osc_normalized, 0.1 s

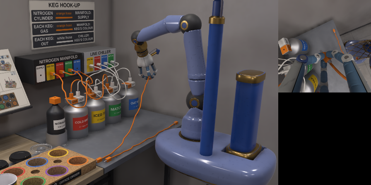R 443 -168 311, 2 -49 -87, -60 69 -40, 9, tips 0 -8 143, 13 5 145, -14 5 145. Base. Camera -568 1346 702, 56 -79 -26, -81 -58 2

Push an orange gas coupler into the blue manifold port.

[0.092, 0.088, 0.056, 0.029, -0.014, 0.126, 1.00, 0.000, 0.000, 0.000, 0.000, 0.000, 0.000, 0.000, 0.000, 0.000, 0.000, 0.000, 0.000]
